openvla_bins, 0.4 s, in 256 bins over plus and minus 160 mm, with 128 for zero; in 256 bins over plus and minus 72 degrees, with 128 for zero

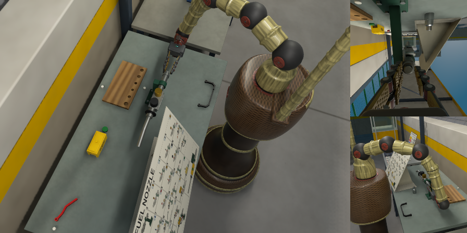R -36 -259 1689, -30 84 -45, 95 31 -5, 28. Base. Camera 1556, 9 -45 -89

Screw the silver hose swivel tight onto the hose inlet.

135 109 98 166 109 124 98 128 128 128
